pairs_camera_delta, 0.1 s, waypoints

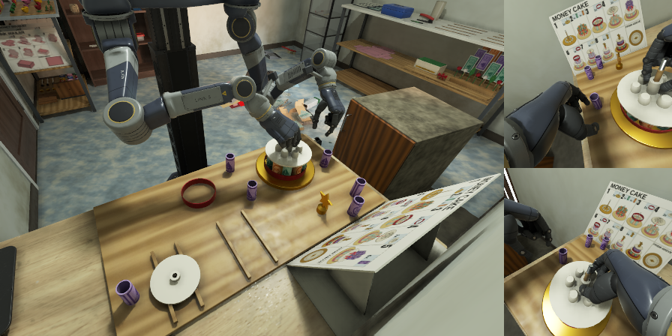R 121 -85 788, 24 46 85, 79 42 -45, 9, tips 15 31 124, 15 65 125, 6 45 62, -10 42 56, -22 42 51. L 248 -138 865, -27 83 49, -59 -54 59, 26, tips 15 -18 124, 15 -75 125, 6 -43 74, -10 -40 66, -21 -39 60. Base. Camera 607, 5 -72 -69

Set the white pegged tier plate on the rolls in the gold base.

R: position x=+0 y=+0 z=-1 grip=+9 thumb thumb_x=+0 thumb_y=-10 thumb_z=+0 index index_x=+0 index_y=+8 index_z=+0 middle middle_x=+0 middle_y=-1 middle_z=+4 ring ring_x=+0 ring_y=-1 ring_z=+2 little little_x=+1 little_y=-1 little_z=+1 | L: position x=+0 y=+0 z=+0 rotation rx=+0.0 ry=-0.1 rz=-0.5 grip=-1 thumb thumb_x=+0 thumb_y=-1 thumb_z=+0 index index_x=-1 index_y=+0 index_z=+0 middle middle_x=+0 middle_y=+0 middle_z=+0 ring ring_x=+0 ring_y=+0 ring_z=+0 little little_x=+0 little_y=+1 little_z=+0 | base forward=+0 left=-1 turn_left=+0.0
